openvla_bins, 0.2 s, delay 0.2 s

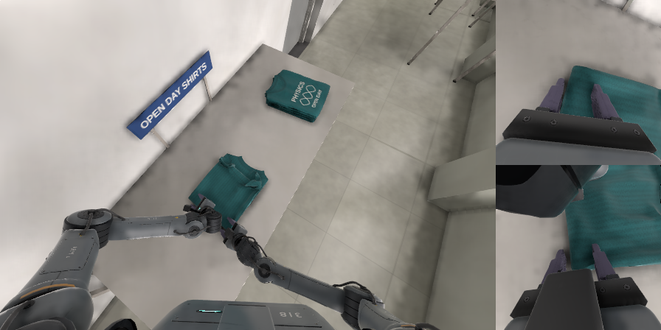R -100 284 802, -49 -17 85, 56 -81 16, 52. L -248 179 841, -53 -21 82, 56 -81 16, 52. Base. Head 2 69. Camera 1678, 0 -36 -93

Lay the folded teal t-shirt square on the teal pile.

128 129 130 128 128 128 141 129 128 129 128 128 128 142 128 128 128 128 128
